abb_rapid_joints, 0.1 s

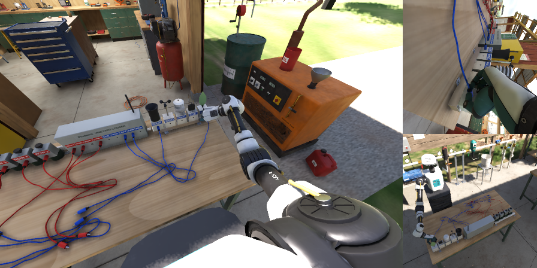R joints 38 21 66 64 -70 -119, 657 -298 56, 73 0 -68, -1 100 0, 3, tips 18 34 106, 18 58 108, 7 45 63, -10 43 56, -22 42 51. Torso joints 395. Base. Head -22 48. Camera 71 -34 635, 61 -25 -75, -37 -93 0
MoveAbsJ [37.9,21.2,65.6,63.8,-70.4,-118.6], vmax, fine, tool0;
g_MoveTo 2.8;
Set_thumb [18.0,33.8,106.1];
Set_index [18.2,58.3,108.0];
Set_middle [6.7,44.9,62.7];
Set_ring [-10.0,43.3,55.7];
Set_little [-21.9,42.1,50.7];
Set_torso [394.9];
Set_base [0.0,0.0,0.0];
Set_head [-21.9,48.0];

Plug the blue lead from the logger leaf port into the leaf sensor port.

MoveAbsJ [38.1,21.1,65.4,63.8,-70.4,-118.7], vmax, fine, tool0;
g_MoveTo 0.2;
Set_thumb [20.1,47.3,99.2];
Set_index [21.3,44.8,100.0];
Set_middle [6.7,44.6,62.7];
Set_ring [-10.1,42.9,55.7];
Set_little [-21.3,41.7,51.1];
Set_base [0.0,-0.1,0.0];
